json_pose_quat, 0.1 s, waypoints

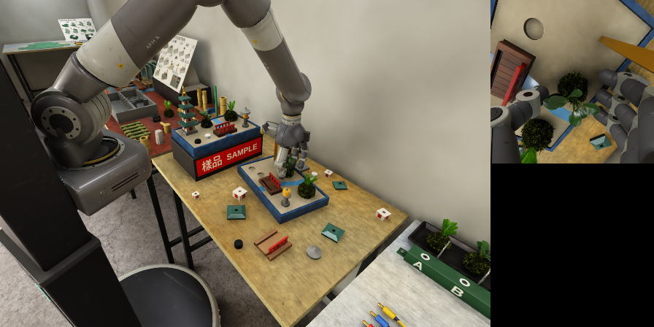R 529 -323 65, 0 -5 -100, 100 -4 0, 65, tips 0 -45 176, 30 43 178, 0 44 178, -30 43 178. Base. Camera -175 -585 581, 70 44 -56, 54 -84 0
{"arm": {"position": [0.529, -0.323, 0.065], "rotation": [0.017, 0.719, 0.694, -0.016], "gripper": 0.065, "thumb": [0.000, -0.045, 0.176], "index": [0.030, 0.043, 0.178], "middle": [0.000, 0.044, 0.178], "ring": [-0.030, 0.043, 0.178]}, "base": [0.000, 0.000, 0.000]}

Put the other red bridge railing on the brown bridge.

{"arm": {"position": [0.529, -0.323, 0.108], "rotation": [0.016, 0.720, 0.694, -0.016], "gripper": 0.077, "thumb": [0.000, -0.052, 0.176], "index": [0.030, 0.049, 0.178], "middle": [0.000, 0.049, 0.178], "ring": [-0.030, 0.049, 0.178]}, "base": [0.000, 0.000, -0.001]}
